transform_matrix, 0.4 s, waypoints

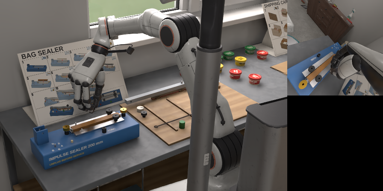R 573 213 130, 1 0 -100, -49 87 0, 15, tips 21 47 176, 34 84 178, 8 83 178, -14 61 79, -31 60 72. Base. Camera -729 631 887, 80 -39 -47, -43 -90 1
matrix: -0.873 -0.488 0.006 0.573 -0.488 0.873 -0.002 0.213 -0.005 -0.004 -1.000 0.130; gripper: 0.015; thumb: 0.021 0.047 0.176; index: 0.034 0.084 0.178; middle: 0.008 0.083 0.178; ring: -0.014 0.061 0.079; little: -0.031 0.060 0.072
base: 0.000 0.000 0.000

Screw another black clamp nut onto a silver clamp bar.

matrix: -0.691 -0.723 -0.004 0.564 -0.723 0.691 0.005 0.259 -0.001 0.006 -1.000 0.129; gripper: 0.000; thumb: 0.022 0.062 0.172; index: 0.032 0.074 0.175; middle: 0.008 0.076 0.175; ring: -0.015 0.061 0.079
